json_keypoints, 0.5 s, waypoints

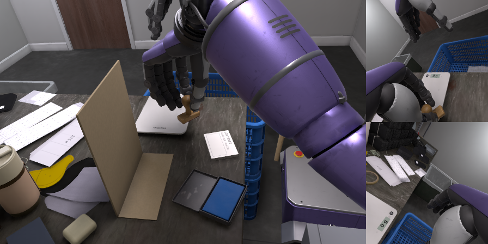R 754 68 208, 0 0 -100, 100 0 0, 168, tips 26 -18 216, 37 182 218, 7 183 219, -22 184 213, -49 181 180. L 673 346 123, 0 0 -100, -75 67 0, 17, tips 27 -56 218, 37 -98 219, 6 -100 220, -22 -94 213, -48 -97 191. Camera 481 980 546, 26 -76 -60, -96 -25 -10
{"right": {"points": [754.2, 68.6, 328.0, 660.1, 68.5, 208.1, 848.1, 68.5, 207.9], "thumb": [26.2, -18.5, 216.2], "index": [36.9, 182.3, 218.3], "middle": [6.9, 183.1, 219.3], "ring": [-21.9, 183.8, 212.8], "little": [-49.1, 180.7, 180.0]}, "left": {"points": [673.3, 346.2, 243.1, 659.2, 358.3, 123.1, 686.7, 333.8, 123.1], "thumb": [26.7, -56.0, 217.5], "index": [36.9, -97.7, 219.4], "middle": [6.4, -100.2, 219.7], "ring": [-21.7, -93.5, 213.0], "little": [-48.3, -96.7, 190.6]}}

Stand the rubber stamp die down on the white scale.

{"right": {"points": [754.3, 68.3, 327.8, 660.3, 68.3, 207.8, 848.3, 68.4, 207.8]}, "left": {"points": [758.8, 286.7, 237.1, 748.8, 291.2, 117.1, 769.4, 282.9, 117.2], "thumb": [26.5, -60.7, 216.3], "index": [36.7, -95.6, 218.5], "middle": [6.6, -96.8, 218.4], "ring": [-21.7, -92.5, 213.0], "little": [-48.3, -96.4, 190.6]}}
